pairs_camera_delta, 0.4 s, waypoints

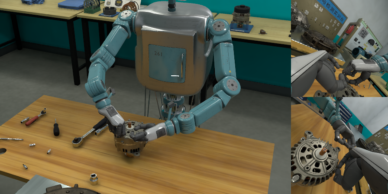R -117 164 1416, 1 87 49, 68 35 -64, 0, tips 17 35 107, 19 53 108, 7 45 63. L -55 138 1373, -89 0 45, 40 -45 80, 10, tips 17 -29 106, 18 -65 107, 6 -44 74. Base. Camera 958, -1 -87 -48

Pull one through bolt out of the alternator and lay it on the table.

R: position x=+0 y=-4 z=-3 rotation rx=-0.2 ry=+0.0 rz=+0.0 grip=+1 thumb thumb_x=+3 thumb_y=+19 thumb_z=-13 index index_x=+4 index_y=-17 index_z=-13 middle middle_x=+0 middle_y=+0 middle_z=+0 | L: position x=+0 y=+0 z=+0 grip=-1 thumb thumb_x=+0 thumb_y=+0 thumb_z=+0 index index_x=+0 index_y=+0 index_z=+0 middle middle_x=+0 middle_y=+0 middle_z=+0 | base forward=+0 left=+0 turn_left=+0.0
